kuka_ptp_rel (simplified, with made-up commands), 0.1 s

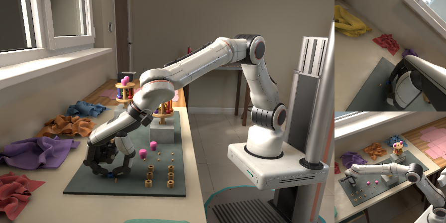R joints -27 31 76 -48 57 44, 748 269 12, 0 0 -100, 96 -26 0, 1, tips 25 48 154, 26 81 156, 9 61 101, -14 57 90, -30 55 81. Torso joints 244. Base. Camera 745 937 410, -23 -93 -30, -97 23 1

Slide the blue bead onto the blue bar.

GRIP(0.0)
SET_middle({middle_x 0.0, middle_y -0.6, middle_z -1.9})
SET_ring({ring_x 0.1, ring_y -0.3, ring_z -1.4})
SET_little({little_x 0.4, little_y 0.0, little_z -1.3})
